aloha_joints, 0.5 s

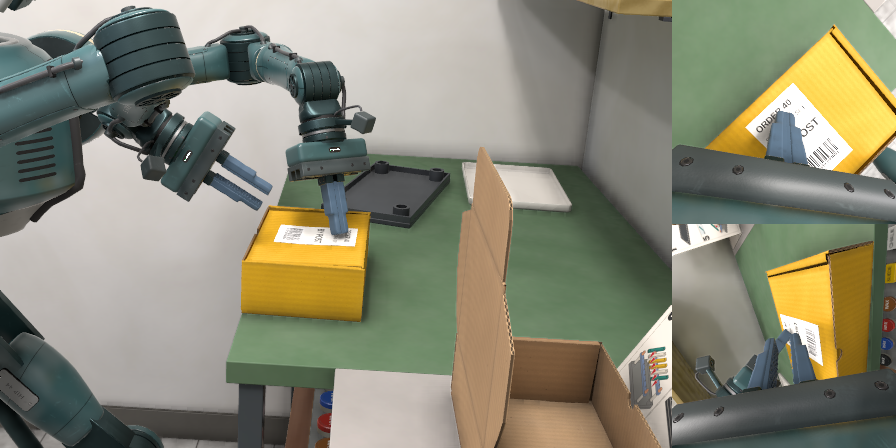R joints 115 4 -102 128 -128 98 32, 400 34 944, 86 6 -50, -50 -2 -87, 16. L joints 100 40 -94 102 93 -67 11, 508 87 891, 25 -33 -91, -79 -61 0, 0. Torso joints 258. Base. Camera 632 -1109 1293, -10 94 -32, 99 12 5
[1.740, 0.692, -1.642, 1.781, 1.629, -1.161, 0.185, 0.00, 2.001, 0.074, -1.788, 2.230, -2.242, 1.705, 0.566, 0.15, 0.258, 0.000, 0.000, 0.000]

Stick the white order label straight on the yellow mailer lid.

[1.732, 0.742, -1.643, 1.928, 1.581, -1.155, 0.290, 0.00, 2.063, 0.217, -1.763, 2.314, -2.199, 1.674, 0.512, 0.54, 0.258, 0.000, 0.000, 0.000]
